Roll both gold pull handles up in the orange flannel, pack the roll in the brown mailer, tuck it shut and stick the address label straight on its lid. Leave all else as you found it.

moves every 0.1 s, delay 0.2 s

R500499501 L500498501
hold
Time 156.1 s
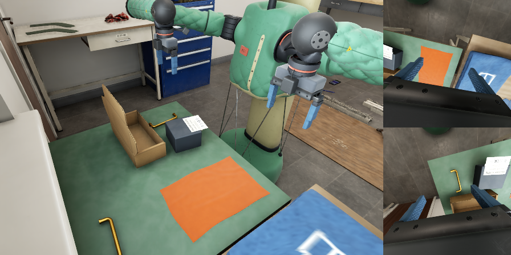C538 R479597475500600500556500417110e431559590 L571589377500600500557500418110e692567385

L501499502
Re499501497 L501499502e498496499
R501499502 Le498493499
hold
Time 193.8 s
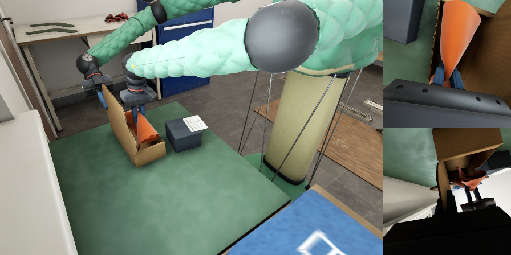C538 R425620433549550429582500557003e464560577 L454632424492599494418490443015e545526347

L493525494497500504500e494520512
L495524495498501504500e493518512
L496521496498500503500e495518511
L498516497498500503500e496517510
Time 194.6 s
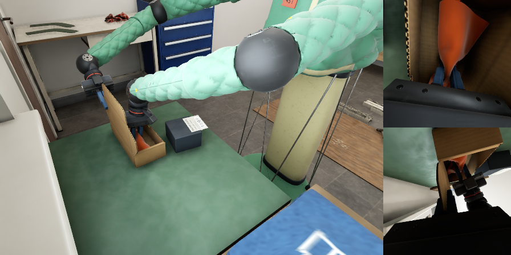C538 R425620433549550429582500557003e464560577 L449652420484598488419480444015e543538352

hold
L502501501500500500500
hold
hold
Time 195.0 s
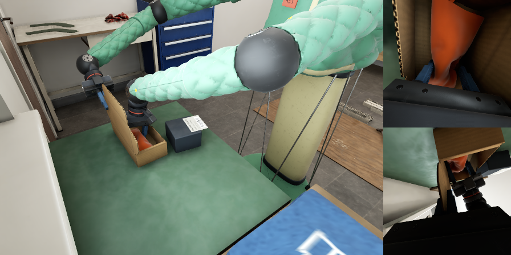C538 R425620433550550429582499557003e464561577 L449651420484598488419480445060e543538352

L503499501
L504493502
L504486502
L504474502
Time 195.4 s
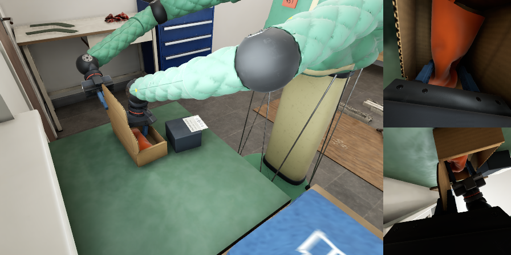C538 R425620433549550429582500557003e464561577 L449651420484598488419480444061e543538352

L506465503e499484498
L507462504e499480498
L508461503501500501493e502483494
L516466496507501503500e517491477
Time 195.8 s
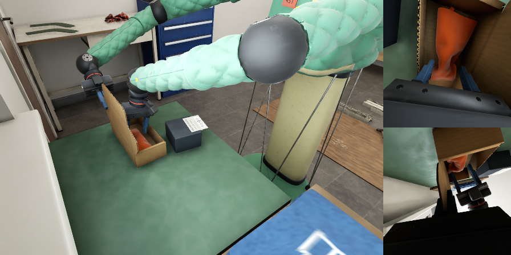C538 R425620433549550429582500557003e464560577 L451639422483598488419479445061e544532350

L525471486514502505500e536500458
L532479476518502507497e550508448
L535488471518502508500e556515449
L533490466518502508500e562519451
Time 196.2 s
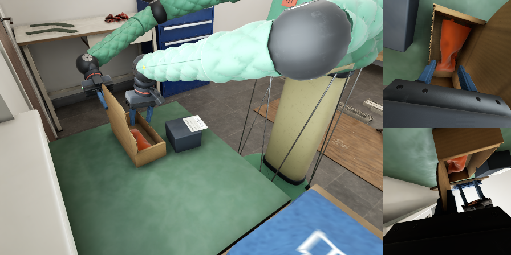C538 R424620433549550429582500557003e464560577 L458626419478597501420482443051e553525338

L528489465518502507500e560519459
L526490463518502507500e563521463
L523489461517502508500e560521470
L520489459517502508500e559521475
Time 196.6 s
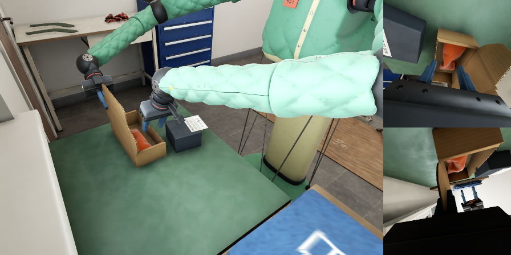C538 R425620433549550429582500557003e464561577 L471622404467590527420488442051e580530316

L514491457518502508500
L500495458518501508500
L486499461517501508500
L473504466518502508500
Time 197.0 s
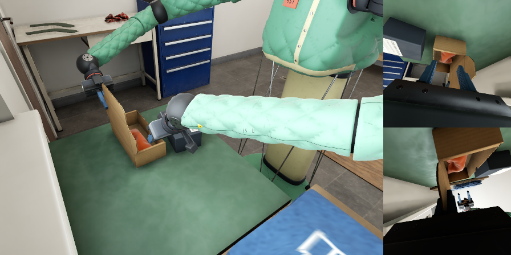C538 R425620433549550429583500556003e464561577 L478618386458576550419494442051e608538304

L465506474517502508500e491558520
L458505479514501506500e475548524
L458502484509501505500e466535525
L473500492505500503500e473520518
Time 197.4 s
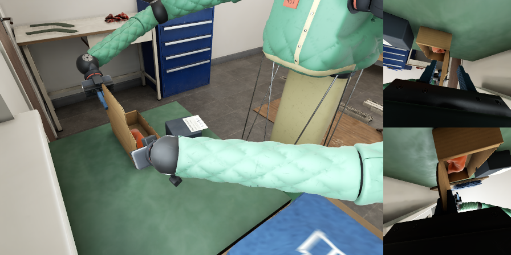C538 R425620433549550429582500557003e464561577 L465620372452556568418499443051e614558307

L491499498
hold
hold
hold
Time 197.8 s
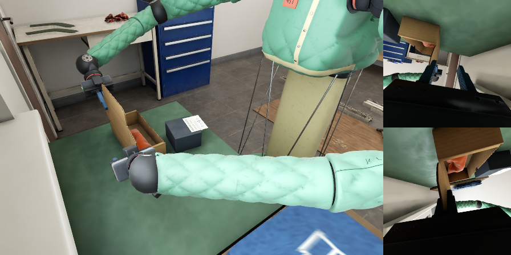C538 R425620433549550429582500557003e464561577 L456620368451550571418500443051e607566312

hold
R500499500 L500500500
L500499500
hold
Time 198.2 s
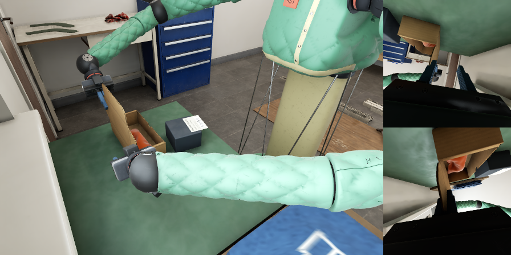C538 R425620433549550429582500557003e464561577 L456620368451550571418500443051e607566312

L501498500
hold
hold
R501498500500500500490 L493498511500502500500
L486497522500504500500
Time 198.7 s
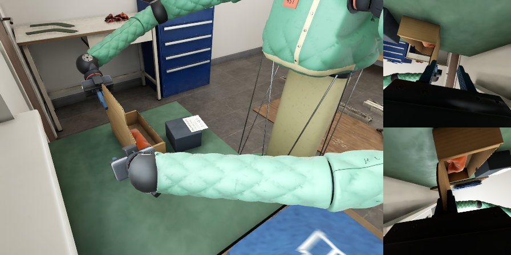C538 R424620433549550429582500557003e464561577 L455621368451550571418500443051e606566312

L496497523
L512498517500501500500e499501501
L519498512e505501498
L516497512e503503500
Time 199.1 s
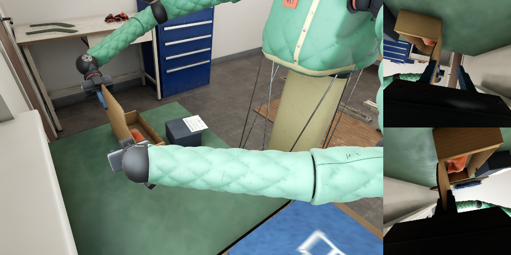C538 R424620433549550429582500557003e464561577 L453620376454551573416501446050e601567315

L512499516e498504502
L506499519e493503504
L500499521e487504507
L494498521e483506510
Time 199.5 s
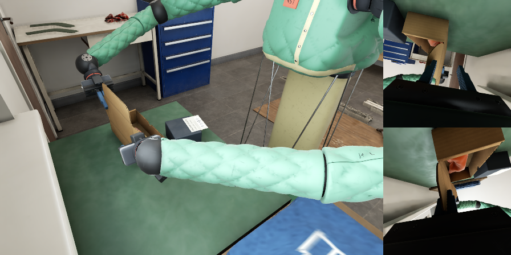C538 R425620434550550430582500558003e464561577 L459620382454550573416500446050e605566313

L490498521e479506512
L487499519e477504512
L488499515
L491498512
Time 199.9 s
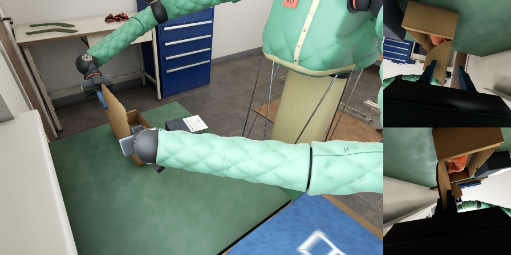C538 R424620434549550429582500557003e464561577 L455620391454551573415500447051e601566314

L495498507
L497498505
hold
hold
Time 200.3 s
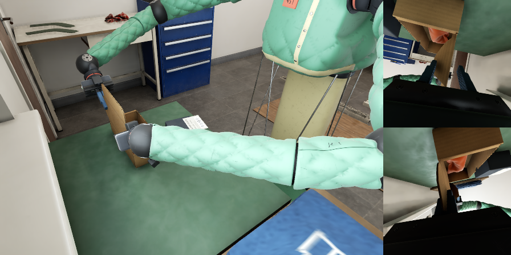C538 R424620433549550429583500556003e464561577 L452620395454550573416501446051e596566317

R502498500500500500540 L501498500500500500460
R502498500500500500540 L501498500500500500460
R502498500500500500540 L501498500500500501460
R502498500500499500540 L501499500500500501468
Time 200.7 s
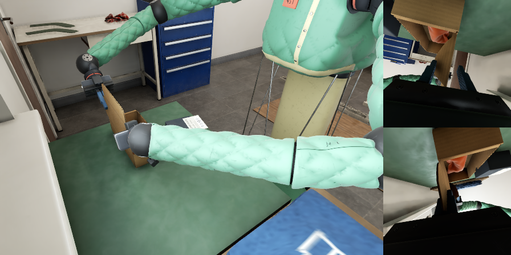C538 R424620434549550429583500556003e464561577 L451620395454550573415501447044e596566317

R501499500500499500525 L501499500500500500500
hold
hold
hold
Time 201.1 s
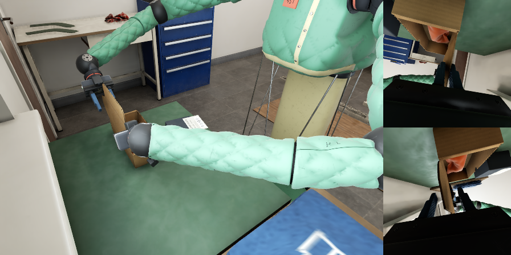C538 R424620433549550429582500557050e464561577 L451620395454550573415500447012e596567317

hold
hold
R500498502
R492498514500498500500
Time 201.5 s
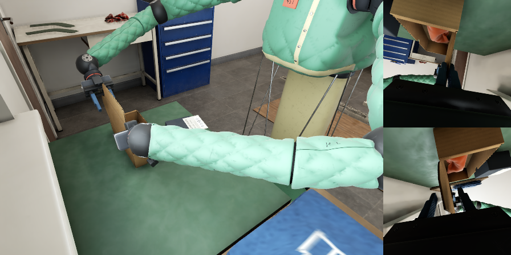C538 R424620433549550429582500557050e464561577 L451620395454550573415500447006e596567317

R482498528500496500500
R474498538e500499500
R471498537e499498499
R470498521e495502486
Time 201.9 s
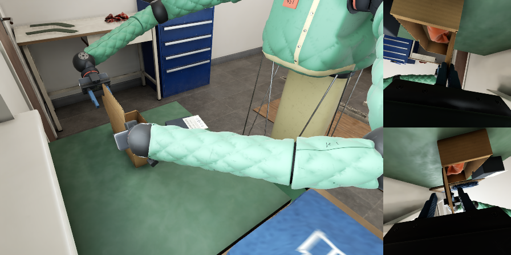C538 R419620442552550431580500560050e464561579 L451620395454550573415500447006e595567317

R472498501e491507471
R477498486e489508463
R486498479e490508464
R502498476e493507472 L502499500
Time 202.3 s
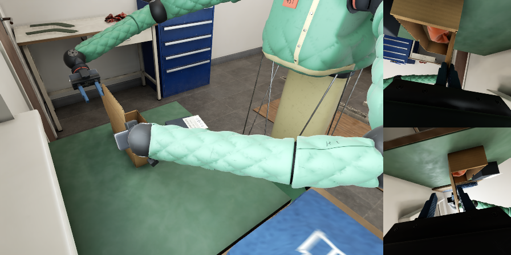C538 R405620448552550431580500560050e463560577 L451620395454550573415500447006e596567317

R515498478e497506483
R520497491e501505496
R521498506e503503506
R519498511e504502509
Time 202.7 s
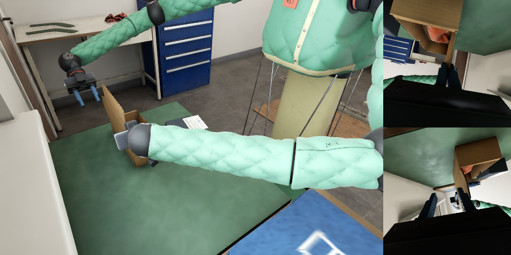C538 R407620439552550431580500560050e461561570 L451620395454550573415500447006e596567317

R518498508e503503506
R520498503e502503503
R521498497e501503500
R521498490e499505494
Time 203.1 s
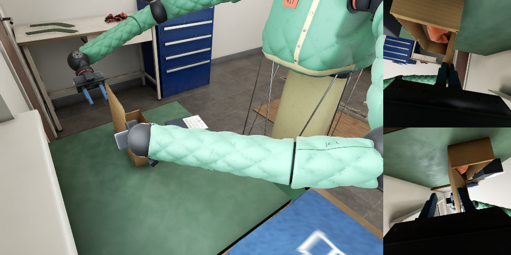C538 R414620443551550431580500560050e463560577 L452620396455550574414500448007e596567317

R519498485e498507489
R516498482e497507485
R513499480e496507482
R511499481
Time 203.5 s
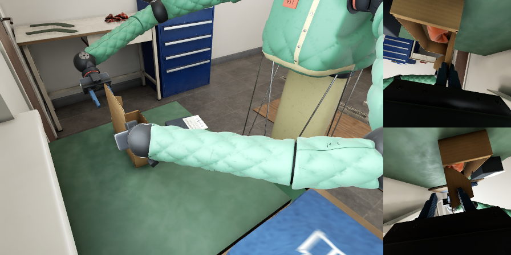C538 R422620439552550431580500560050e464560579 L451620395455550574415500447006e596567317

R509498485
R507498491
R505498494
hold
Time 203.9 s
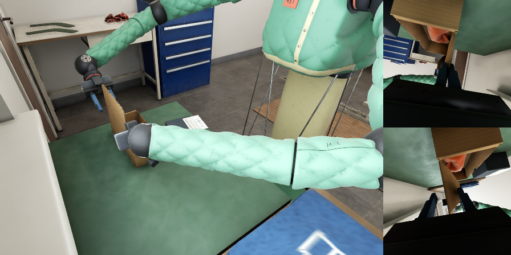C538 R426620432552550431580500560050e463562575 L451620395454550573415500447006e596567317

hold
R501498500500500500460 L501499501500500500524
R501498500500500500460
R501498499500500500460
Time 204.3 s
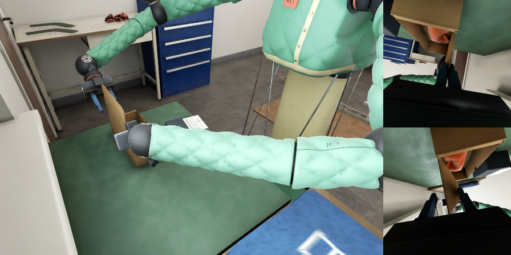C538 R426620431552550431580500560050e463562575 L451620395454550573416500446006e596567317

R501499499500500500461
hold
hold
L503497498
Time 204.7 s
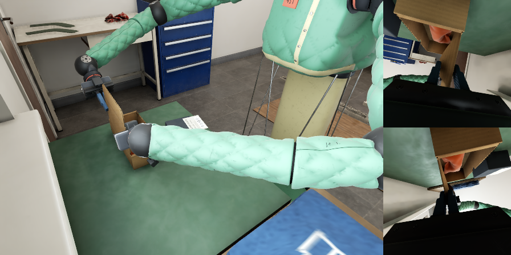C538 R426620431552550431580500560006e463562574 L451620395454550573415500447030e596567317

R502499500 L511493486500498500500
L519487473500496500500e520494488
R503499500500500501500 L523477467e523488485
L520470472e519486487
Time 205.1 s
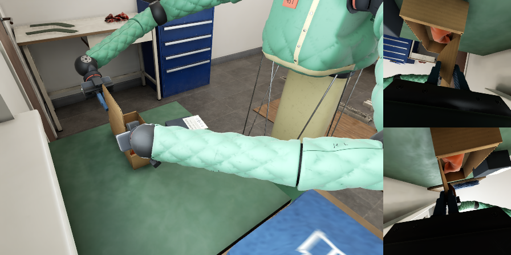C538 R426620431552550431580500560006e463562574 L454619392453550572417500445030e598566316

R501499500 L512479484e508492494
L504493496500500500500e498501501
Le495506504
hold
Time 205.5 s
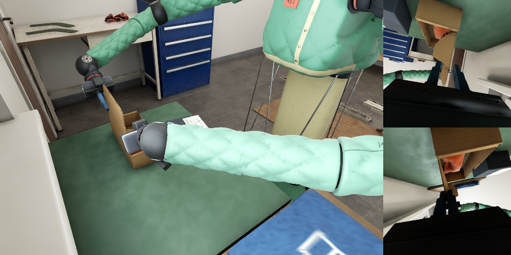C538 R427620431552550430580500560006e463562575 L461610382451550571418500443030e608559309

hold
hold
R505499502497500506500 L509486497493500497526
R508500504494500511500 L516475496487499494500
R511501506492500514500 L514469506484499493500
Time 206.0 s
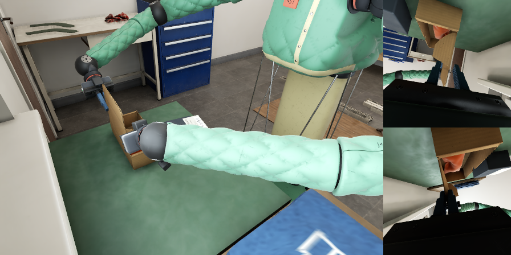C538 R426620431552550431580500560006e463562575 L460610382451550571418500443030e608560309

R511501506491500515500e507504513 L509476519484499492500e473445499
R509502506491500515500e507504512 L500483526484499492500e461448507
R509503505491500514500e508507511 L495489529484499492500
R509504505491500515500 L493493532483500492500
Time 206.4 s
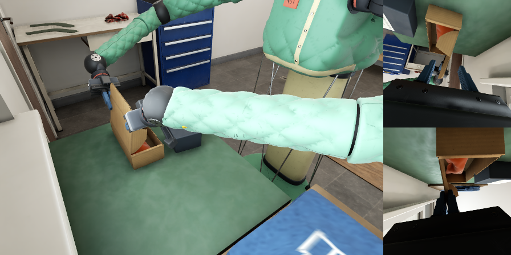C538 R430620433542550425578522558006e467563583 L465600385456569558418496442056e604536305

R510506506491500515500 L492496532483500493500
R510507505491500515500 L491498532484499493500
R509507505491500515500 L490501531484499492500e447472535
R509508504492500515500 L488504531484499492500
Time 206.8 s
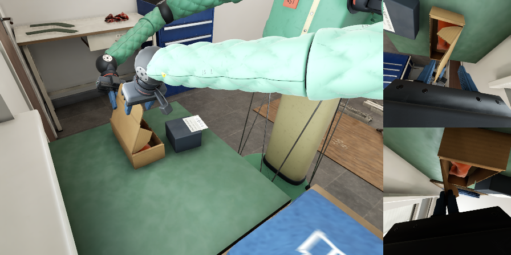C538 R433622435532547417571546553006e471565591 L462597398464585539418491443056e585517312

R508508504493500514500e510513505 L488506530484499493500
R505505502496500509500e505509500 L488508528484499493500
R503502500499500504500e500505496 L487510527484499493500
L486512527484499493500
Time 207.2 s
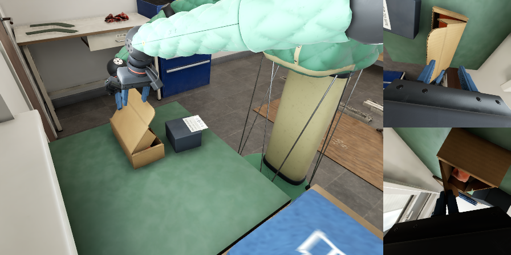C538 R436625437522541411559567546006e477569596 L456599412474595516418487444056e564505328

L489512526485499493500
L500514520490500496500
L511517513e487509516
L514519507500500500500e494513506
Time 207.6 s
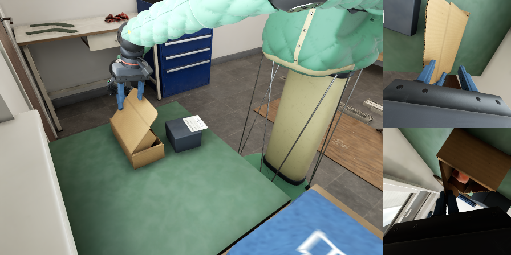C538 R436625438521540411557569545006e477569597 L450605424485599494417484447056e545501348

L511519504e494515506
R500497499 L506520502
L503522500
L499520498
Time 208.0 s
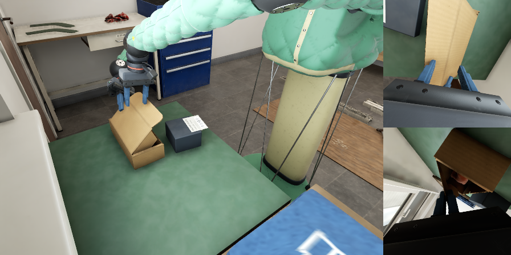C538 R437626438521541411555570545007e477569597 L454613428486599491417483447055e542503352

L497518496
L495516495
L493515493
L491512493
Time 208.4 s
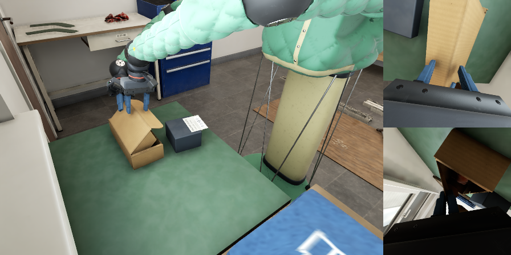C538 R436626438520541411556570545007e477569597 L453621428486599491417484447056e541508353

R502497500499500499500 L492510493
R504500501497499503500 L495509495e495511507
R506503502495499507500 L499510498
R507504503493500510500 L502509500
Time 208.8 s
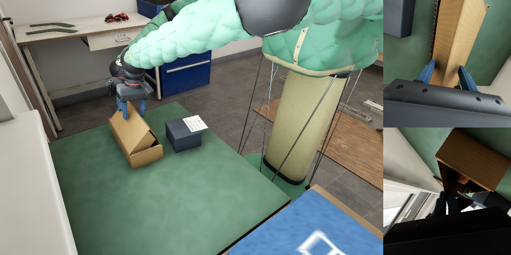C538 R436626437520541411556570545006e477569597 L449625425487599491416484447057e540513353

R507505503493499511500 L503508500
R507507503493499512500 L504507501
R507507502493499512500 L505506501
R506507501494499510500e519530496 L505506501
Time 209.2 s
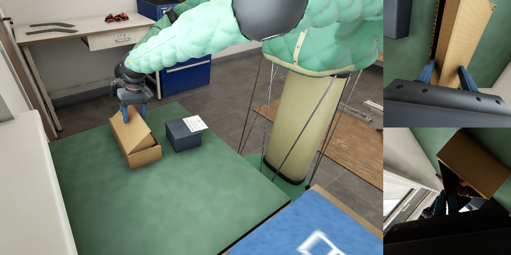C538 R437628438515535408546580538006e482575600 L450630426487599491416484448058e539515354

R505506501495500508500e518529495 L505503501
R504504501497500505500 L510497505
L516490509
L519489511
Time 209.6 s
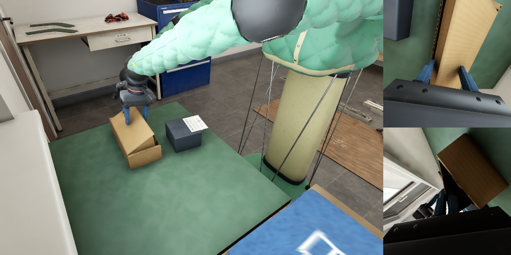C538 R439631439510527404532590529006e490586601 L452632427486598490417483448058e539515354

R501500499500500500512 L518492510
R502498498498501500500 L511496506
R501497498497502500500e511520493 L504498502
R498498504498501500500e513521495
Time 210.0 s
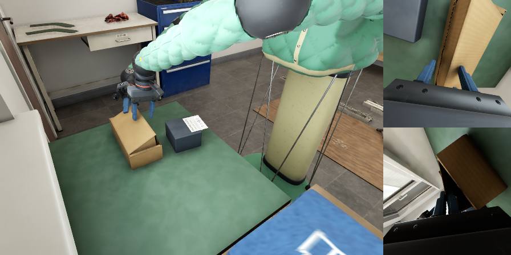C538 R439631439511527404532590529006e491586601 L458629431486599490417483447057e540513353

R493498512e513518498
R488498520499500500500e516518500
R487498527499501500512e519518502 L502501500
R498495534499502501500e522508515 L504505501
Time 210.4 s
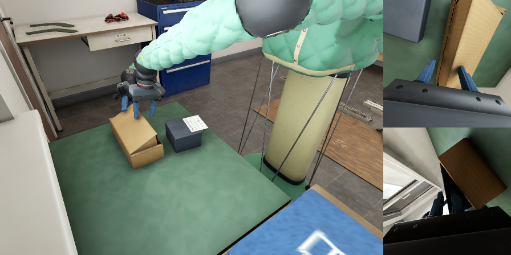C538 R437630441509524403532591526018e496592602 L458628431486599491417483447057e540512353

R514493534499503503500e523497526 L506509502
R533495523499504504500e529503525 L506514503
R546498508498505504500e534513518 L505514502
R552501500498505503500e537520513 L504512501
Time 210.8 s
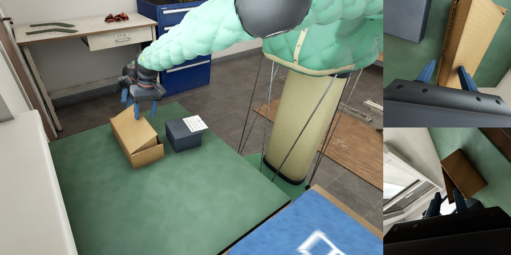C538 R437629455506523403531592524030e505593610 L459630432485598490417482448057e540513353

R553501498498504503500e537520509 L503510500e496510506
R553502497498504503500e532515509 L503510500
R552501497498504503500e527508510 L502507500
R553502497497504503500e531512508 L502507500
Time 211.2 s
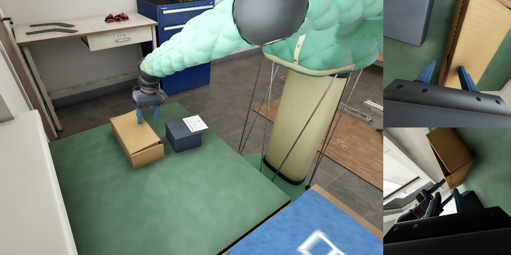C538 R457630457498521402528594519030e521598619 L461636432486599491417483447056e540517354

R552501497497504504500e535516505 L501504500
R552502497498504504500e534514505 L501503500
R553502497498504503500e537515504 L501501500
R553502496498504503500
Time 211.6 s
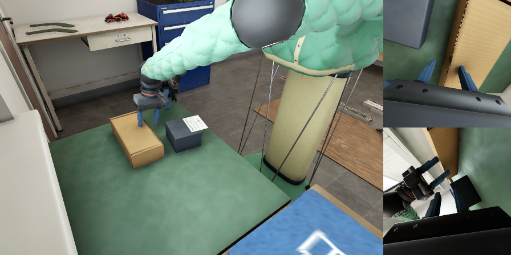C538 R479631456491517402524596514030e534601624 L461639432486599491417483447056e539518355

R549502495498504503500 L502499500500500500460
R538501491498502502500 L506493499501501499460
R528501488e467488495 L511486498501502497460
R522501487500500501500e456485492 L513482497501502497467
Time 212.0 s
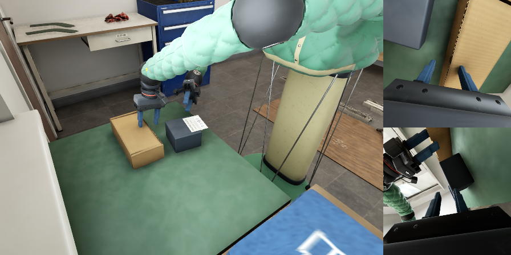C538 R502632454484513402520597510030e543602628 L461639432485598490417483447056e539519355

R518500489500501501500e472494490 L516482498502503497500
R513499493e490502493 L528484497503504496500
Re497502497 L539484495503505495500
L544488493503505494500
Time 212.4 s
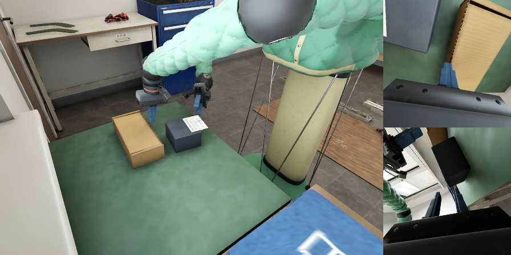C538 R511634450482512402519598509030e530597625 L466633432489599493414487450000e542515351

L545492493503505494500
L543498494503504495500e514500484
Re500502498 L537501495502503496500
L523501497
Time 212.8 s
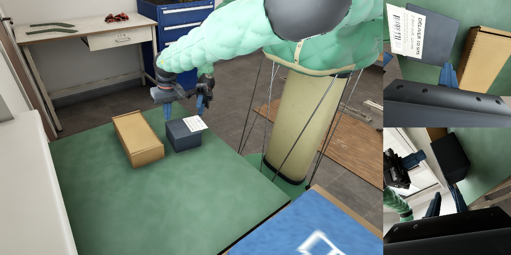C538 R513633449482512402519598508030e529597625 L484628429497600498410496456000e550511341

hold
hold
hold
hold
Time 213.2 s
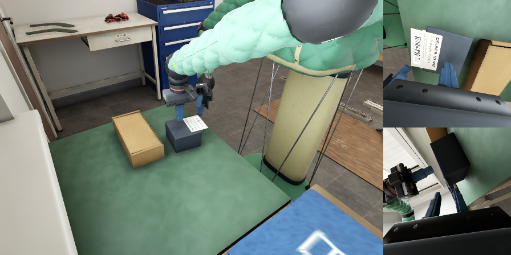C538 R513633449482512402519598509030e529597625 L493629428500600500409500459000e554510337

hold
R502499499 L503498499
L503498498
R502498499
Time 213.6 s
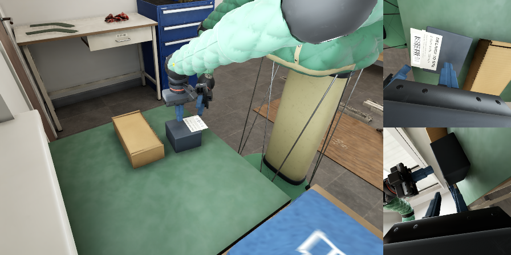C538 R513633449482512402519598509030e529597625 L493629428500600500409500459000e554510337

hold
hold
R501499498 L502501501
R499500488 L502512502500501500500
